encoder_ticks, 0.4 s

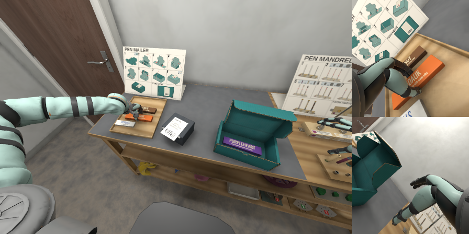R joints 17 28 42 117 100 -96 -1, 471 -400 1004, 53 25 -81, 74 34 58, 81, tips 13 -10 103, 18 89 104, 4 89 106. L joints 68 83 -80 107 63 -51 79, 533 351 863, 0 0 -100, -100 -6 0, 34, tips 13 -15 104, 18 -61 106, 4 -62 105. Torso joints 229. Base. Camera 149 21 1352, 64 19 -74, 24 -97 -3
2240,2365,2531,3376,3185,953,2037,81,13,-10,103,18,89,104,4,89,106,2827,2990,1134,3263,2763,1471,2948,34,13,-15,104,18,-61,106,4,-62,105,229,0,0,2048

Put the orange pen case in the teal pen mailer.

2240,2365,2531,3376,3185,953,2037,81,13,-10,103,19,88,104,4,90,105,2895,3039,1157,3309,2882,1406,2907,18,14,-29,101,17,-51,104,4,-56,104,229,0,0,2048
